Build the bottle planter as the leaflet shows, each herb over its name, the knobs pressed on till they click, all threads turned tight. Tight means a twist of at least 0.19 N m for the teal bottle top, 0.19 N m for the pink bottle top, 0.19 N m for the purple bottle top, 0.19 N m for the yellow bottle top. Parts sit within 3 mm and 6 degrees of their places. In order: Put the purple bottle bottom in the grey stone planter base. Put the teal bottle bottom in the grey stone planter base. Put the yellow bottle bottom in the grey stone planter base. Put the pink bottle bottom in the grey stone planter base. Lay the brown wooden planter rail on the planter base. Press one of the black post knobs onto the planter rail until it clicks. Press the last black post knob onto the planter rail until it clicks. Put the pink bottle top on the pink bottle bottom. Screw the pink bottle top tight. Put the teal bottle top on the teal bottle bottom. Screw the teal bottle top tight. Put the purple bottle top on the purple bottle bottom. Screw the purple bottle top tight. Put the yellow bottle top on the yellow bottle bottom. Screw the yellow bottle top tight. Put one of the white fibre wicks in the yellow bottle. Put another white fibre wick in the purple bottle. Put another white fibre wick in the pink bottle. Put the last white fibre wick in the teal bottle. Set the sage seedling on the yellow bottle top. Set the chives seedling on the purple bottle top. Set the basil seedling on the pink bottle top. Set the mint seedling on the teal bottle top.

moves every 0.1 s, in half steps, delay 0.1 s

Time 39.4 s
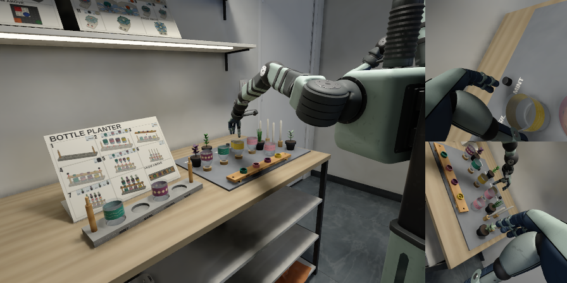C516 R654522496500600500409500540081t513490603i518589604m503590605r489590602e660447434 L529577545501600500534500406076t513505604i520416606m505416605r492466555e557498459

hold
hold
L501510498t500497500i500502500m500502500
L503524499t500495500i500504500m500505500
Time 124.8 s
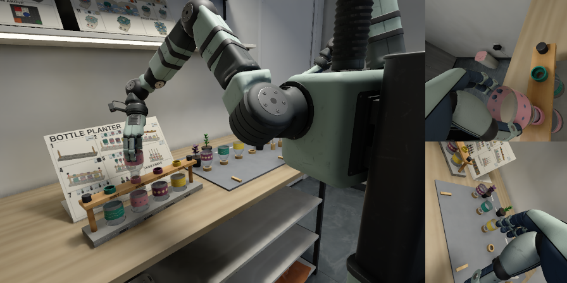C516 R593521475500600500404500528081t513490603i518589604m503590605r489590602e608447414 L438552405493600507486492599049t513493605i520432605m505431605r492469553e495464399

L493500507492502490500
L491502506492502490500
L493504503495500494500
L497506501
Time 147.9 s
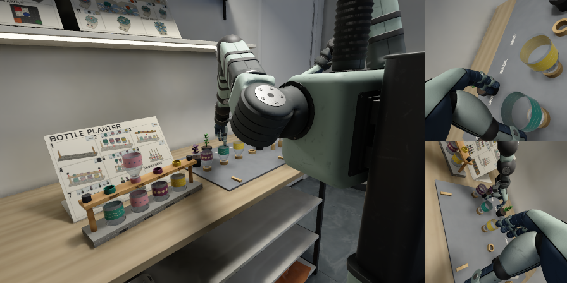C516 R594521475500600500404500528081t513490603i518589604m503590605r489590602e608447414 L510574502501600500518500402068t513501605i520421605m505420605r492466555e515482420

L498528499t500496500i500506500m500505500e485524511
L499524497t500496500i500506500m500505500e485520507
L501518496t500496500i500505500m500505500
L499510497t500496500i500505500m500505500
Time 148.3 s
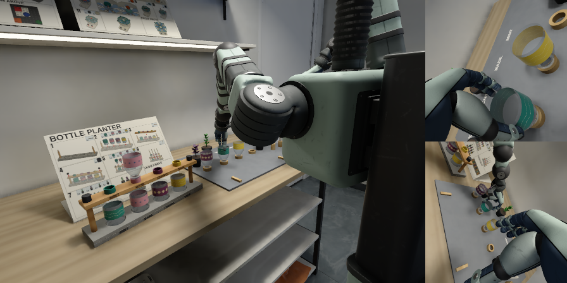C516 R594521475500600500404500528081t513490603i518589604m503590605r489590602e608447414 L510581502501600500518500402056t513496605i520428605m505426605r492466555e513486422

Lt500496500i500505500m500505500
Lt500501500i500500501m500505500
Lt499500500m501500500
Lt500493500i500503500m500502500
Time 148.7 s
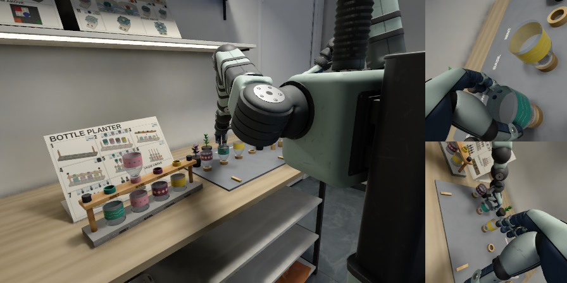C516 R594521475500600500404500528081t513490603i518589604m503590605r489590602e608447414 L510582502501600500518500402052t513496605i520430606m505432605r492466555e512487423

L499500497t501486500i500506499m500504499r500500498
Lt501483499i499508499m500507499
Lt501485499r500500497
L499500497500498500500t501485499i499508499m500507499
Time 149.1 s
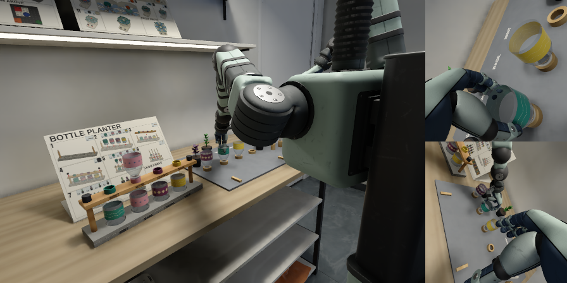C516 R594521475500600500404500528081t513490603i518589604m503590605r489590602e608447414 L510582502501600500518500402050t513494605i520431606m505432605r492466554e512487423

Lr500500498
Lr500500498
Lr500502500
hold
hold
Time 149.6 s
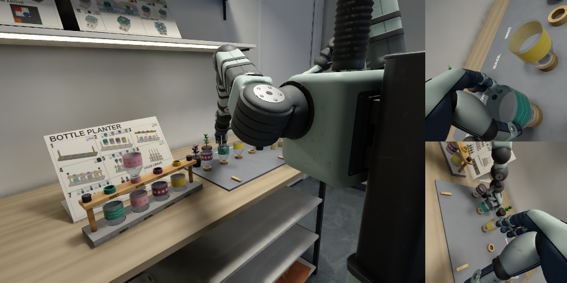C516 R594521475500600500404500528081t513490603i518589604m503590605r489590602e608447414 L510582502501600500518500402049t513493605i520431605m505432605r492468551e513487423

Lr500501501
hold
Lr500501501
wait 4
L499466497500496500500
L499434497498490499500
L497422493498480499500
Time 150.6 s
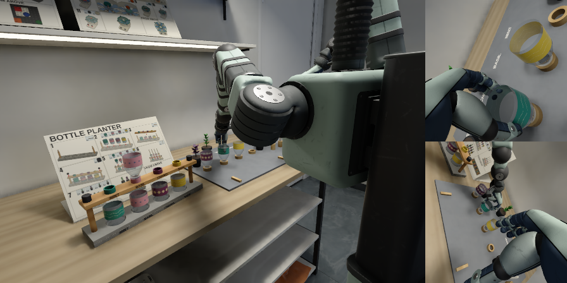C516 R593522475500600500404500528081t513490603i518589604m503590605r489590602e608447414 L510578502501600500520499402049t513493605i520432605m505432605r492469553e514483421

L492424487498468499500
L487428479498464499500
L482432473498464496500
L478436468498464496500
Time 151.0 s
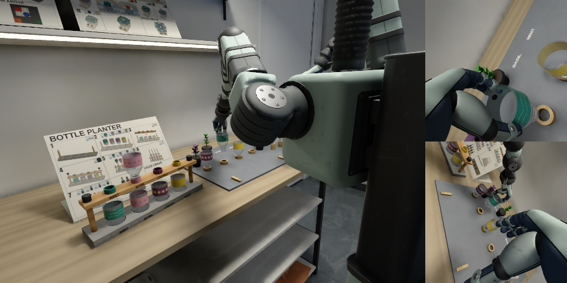C516 R594521475500600500404500528081t513490603i518589604m503590605r489590602e608447414 L508564500502600499539498408049t513493605i520432605m505432605r492469553e517476417

L473442462497464498500
L469444457499464497500
L468450454499464497500
L465454452499464497500
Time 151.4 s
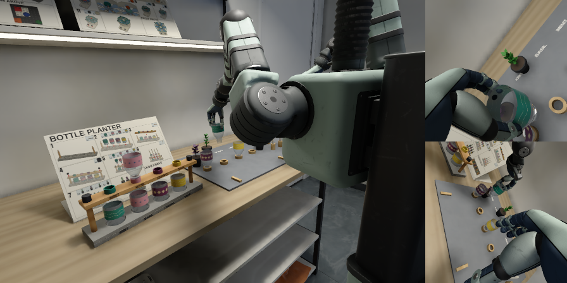C516 R594521475500600500404500528081t513490603i518589604m503590605r489590602e608447414 L503551492505600498562496422049t513493605i520432605m505432605r492469553e518467410

L465456449498464496500
L463458448498464496500
L461462447499464497500
L462464445499464497500
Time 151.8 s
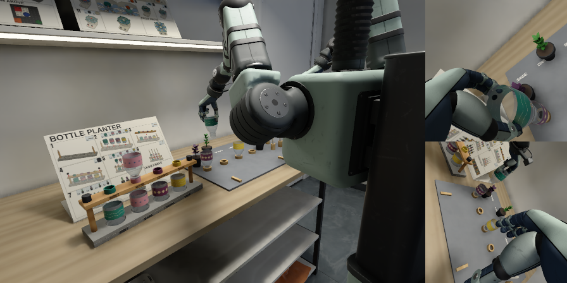C516 R594521475500600500404500528081t513490603i518589604m503590605r489590602e608447414 L495542482508600499581493442049t513493605i520432605m505432605r492469553e518461403

L461464444499462497500
L461466444499464497500
L461466444499464497500
L461466444499464497500
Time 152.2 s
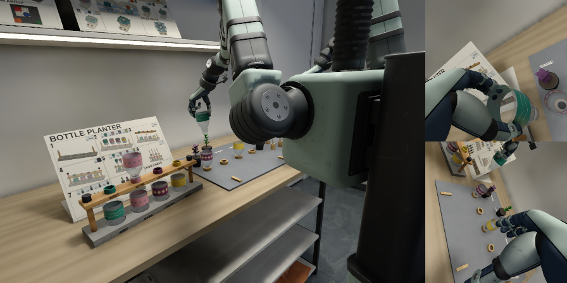C516 R594521475500600500404500528081t513490603i518589604m503590605r489590602e608447414 L487534471510600502594492466049t513493605i520432605m505432605r492469553e517456396

L462470442501464496500
L462470442502464497500
L462470442501464498500
L460472441501464498500
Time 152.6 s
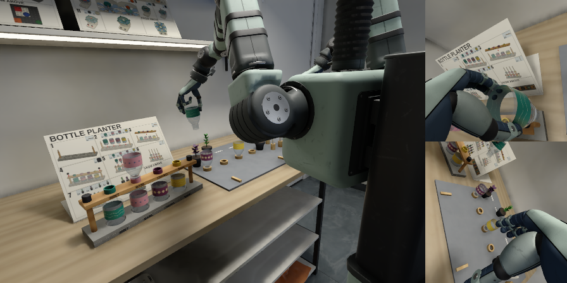C516 R594521475500600500404500528081t513490603i518589604m503590605r489590602e608447414 L478527459511599506599489493049t513493605i520432605m505432605r492469553e515453390

L460472441502464497500
L459474443502464497500
L464478446501466498500
L478484465500480500500
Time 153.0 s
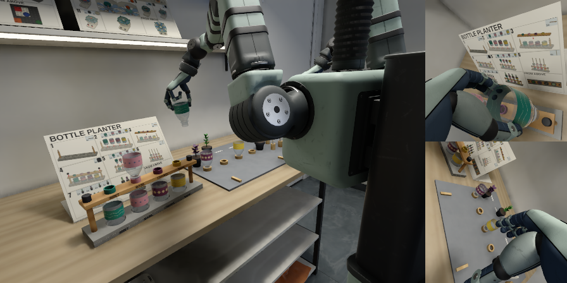C516 R594521475500600500404500528081t513490603i518589604m503590605r489590602e608447414 L468521446511599511596487523049t513493605i520432605m505432605r492469553e513450383

L492494487500494500500
hold
hold
hold
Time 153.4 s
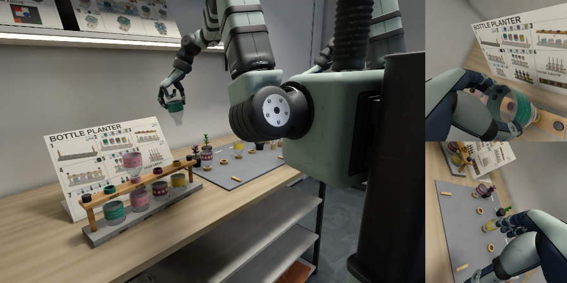C516 R593521475500600500404500528081t513490603i518589604m503590605r489590602e608447414 L466520443510599512595487528049t513493605i520432605m505432605r492469553e513450383

hold
L502498497
hold
L502498497
hold
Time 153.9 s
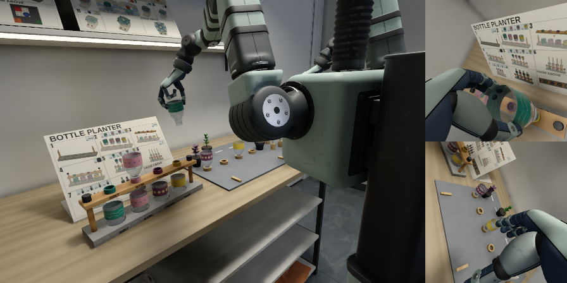C516 R594521475500600500404500528081t513490603i518589604m503590605r489590602e608447414 L466520443510599512595487528049t513493605i520432605m505432605r492469553e513450383

hold
L484490474501484498500
L467480449501470498500
L460478439504464498500
L458480437504462498500
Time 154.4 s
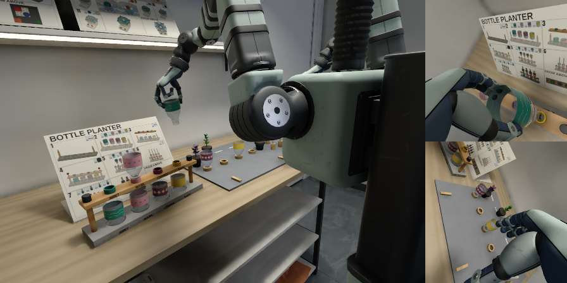C516 R594521475500600500404500528081t513490603i518589604m503590605r489590602e608447414 L463518438510599513591486538049t513493605i520432605m505432605r492469553e512449381

L458482437503462499500
L460484439503464499500
L461488440503466499500
L460492439503464499500
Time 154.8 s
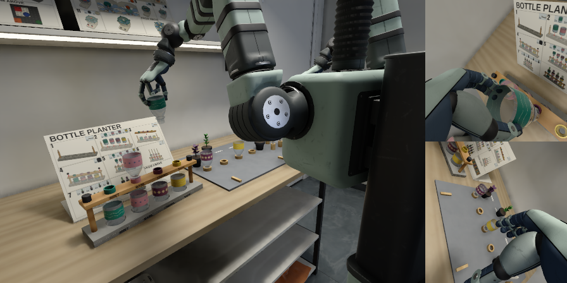C516 R593521475500600500404500528081t513490603i518589604m503590605r489590602e608447414 L453514425506598518577484562049t513493605i520432605m505432605r492469553e510449378

L458494437503464499500
L458498437503464499500
L460504439503464499500
L461512440503464499500
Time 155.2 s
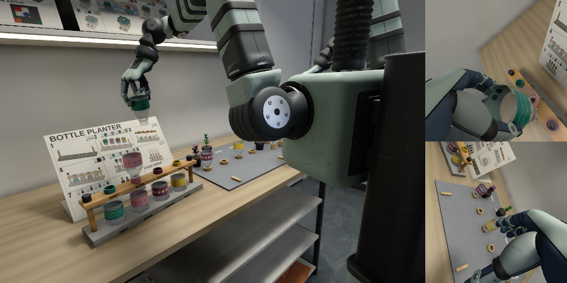C516 R593521475500600500404500528081t513490603i518589604m503590605r489590602e608447414 L444513412501598522558482580049t513493605i520432605m505432605r492469553e506449375

L462518442503464499500
L462526445503464502500e471510497
L467536449503464502500e469510496
L472544452502464501500
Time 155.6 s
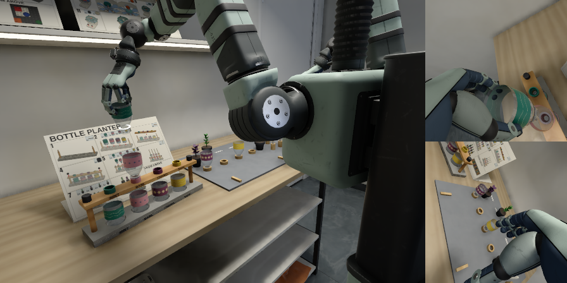C516 R593521475500600500404500528081t513490603i518589604m503590605r489590602e608447414 L434518399494597524531479593049t513493605i520432605m505432605r492469553e497451373

L477552460502464501500
L479560466503462502500
L484564474503464502500
L490566479503464502500
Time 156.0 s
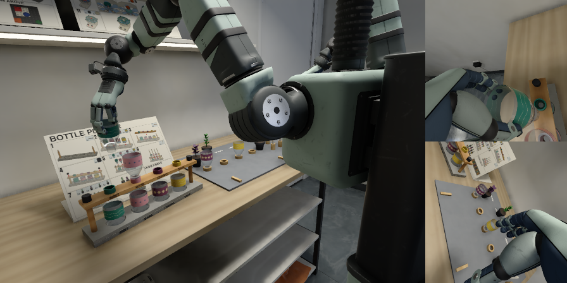C516 R593521475500600500404500528081t513490603i518589604m503590605r489590602e608447414 L428530391487596523504477597049t513493605i520432605m505432605r492469553e486456371

L496568485503464502500
L497566491503466502500
L499556494503472502500
L502544497502478501500
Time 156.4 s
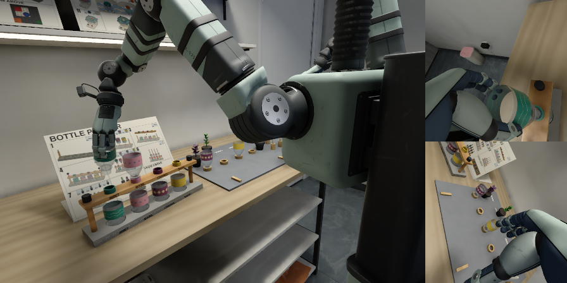C516 R593521475500600500404500528081t513490603i518589604m503590605r489590602e608447414 L426545388479596521479475595049t513493605i520432605m505432605r492469553e477462369

L504524498502488501500
hold
L503496499500500500500
hold
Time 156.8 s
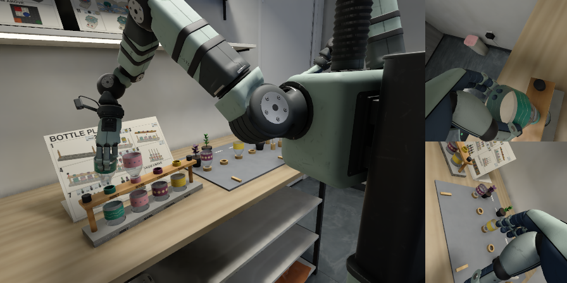C516 R593521475500600500404500528081t513490603i518589604m503590605r489590602e608447414 L426549388477595520472474592049t513493605i520432605m505432605r492469553e475464368

L503498499
hold
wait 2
L504498501
hold
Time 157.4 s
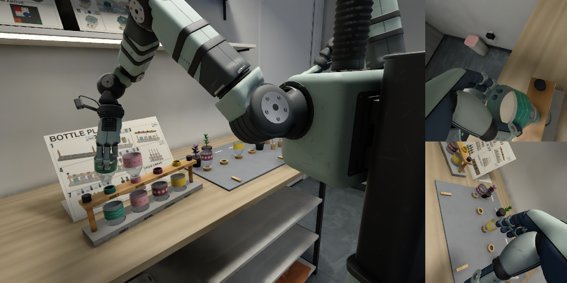C516 R593521475500600500404500528081t513490603i518589604m503590605r489590602e608447414 L426549388478595520472474593049t513493605i520432605m505432605r492469553e475464369

hold
hold
L502500497
L504504498501500498500
L503508499501500496500
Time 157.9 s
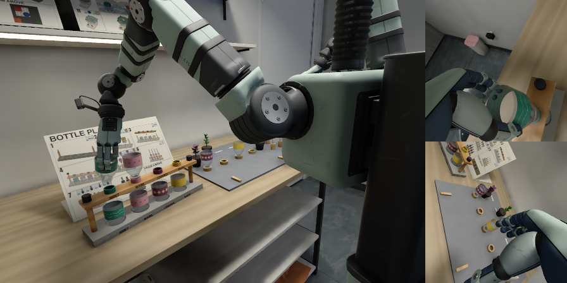C516 R593521475500600500404500528081t513490603i518589604m503590605r489590602e608447414 L426549388477595520472474593049t513493605i520432605m505432605r492469553e475464369

L503510499501500496500
L503510499501500496500
hold
L504502498
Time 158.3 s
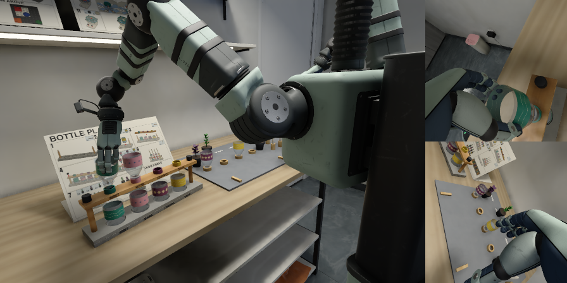C516 R593521475500600500404500528081t513490603i518589604m503590605r489590602e608447414 L427552388481596520471475592049t513493605i520432605m505432605r492469553e473465369

L505500496
L506498495
L506498495
L504498498497500498500
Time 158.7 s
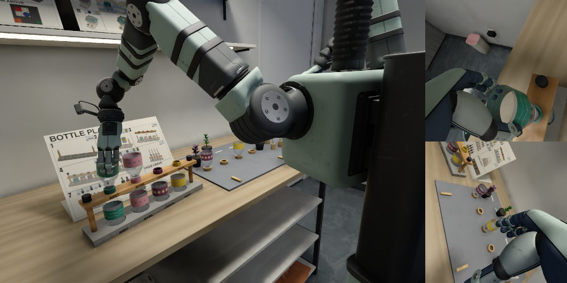C516 R593521475500600500404500528081t513490603i518589604m503590605r489590602e608447414 L427552388481596520471475592049t513493605i520432605m505432605r492469553e473465369

L498496503493500493500
L494496505489500488500
L492498509489500488500
L492498509489500488500
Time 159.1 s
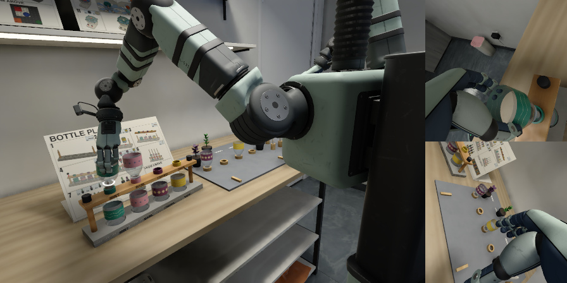C516 R593521475500600500404500528081t513490603i518589604m503590605r489590602e608447414 L427552388486598516470481593049t513493605i520432605m505432605r492469553e473467375

L493498507489500488500
L494498505489500488500
L493498507491500489500
L493500507491500492500
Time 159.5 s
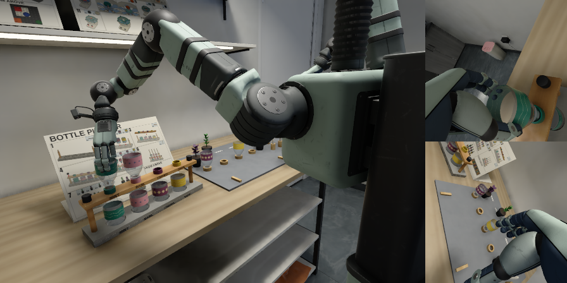C516 R593521475500600500404500528081t513490603i518589604m503590605r489590602e608447414 L425552390495600507469492595049t513493605i520432605m505432605r492469553e474473389

L493502507491500492500
L494502505491500492500
L497502505
L502504501
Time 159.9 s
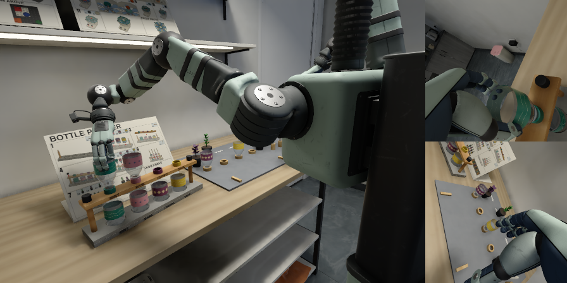C516 R593521475500600500404500528081t513490603i518589604m503590605r489590602e608447414 L423553391503600500468500595049t513493605i520432605m505432605r492469553e475482400

hold
hold
hold
hold
